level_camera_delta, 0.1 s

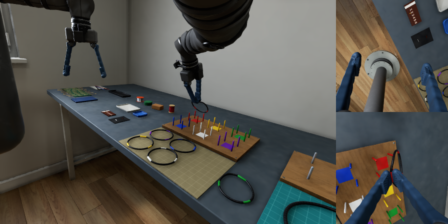R 145 179 758, 30 90 31, 63 -44 64, 3. L -323 91 684, 0 100 0, 99 -1 16, 124. Camera 301, 2 31 95, 100 -8 0

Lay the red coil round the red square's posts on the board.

R492530491500500500497 L500500500
